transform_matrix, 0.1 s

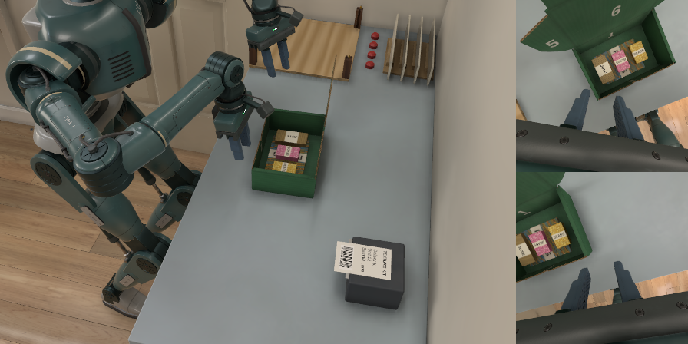R 454 -137 177, 15 2 -99, 0 -100 -2, 36. L 459 114 224, 27 -10 -96, -51 -86 -5, 36. Base. Camera 763 -935 995, -22 65 -72, 95 32 0
right matrix: 0.989 0.003 0.147 0.454 0.000 -1.000 0.020 -0.137 0.147 -0.020 -0.989 0.177; gripper: 0.036
left matrix: 0.819 -0.508 0.266 0.459 -0.502 -0.859 -0.097 0.114 0.278 -0.054 -0.959 0.224; gripper: 0.036
base: 0.000 0.000 0.000

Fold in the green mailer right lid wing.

right matrix: 0.951 0.288 0.114 0.481 0.277 -0.956 0.098 -0.139 0.138 -0.062 -0.989 0.191
left matrix: 0.667 -0.722 0.183 0.492 -0.711 -0.691 -0.131 0.104 0.222 -0.043 -0.974 0.266
